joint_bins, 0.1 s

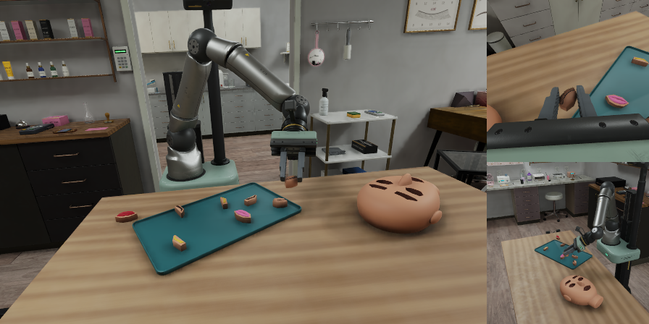R joints -38 26 11 102 -76 57 -64, 559 307 118, 78 -28 -56, -34 -94 0, 28. Torso joints 394. Camera 1112 142 363, -94 9 -34, 12 99 -5

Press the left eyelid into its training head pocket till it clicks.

129 125 129 132 121 118 125 0 128
